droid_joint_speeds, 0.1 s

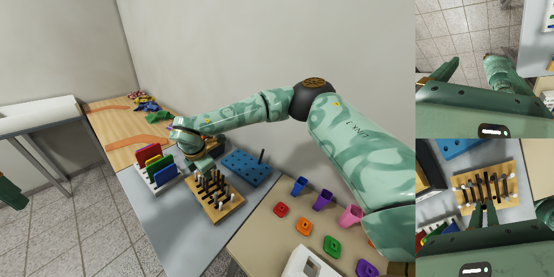R joints 116 26 -111 104 -122 106 -60, 491 -156 141, 7 -28 -96, -98 -22 -1, 11. L joints 135 60 -107 111 150 -119 90, 449 301 283, -1 0 -100, 0 -100 0, 110. Torso joints 260. Base. Head -22 35. Camera 181 -33 531, 76 -31 -58, -38 -93 0

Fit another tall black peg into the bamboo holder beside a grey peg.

[-0.05, -0.01, -0.02, -0.02, -0.03, -0.04, 0.03, 1.00, 0.00, 0.00, 0.00, 0.00, 0.00, 0.00, 0.00, 0.00, 0.000, 0.000, 0.000, 0.00, 0.00, 0.00]
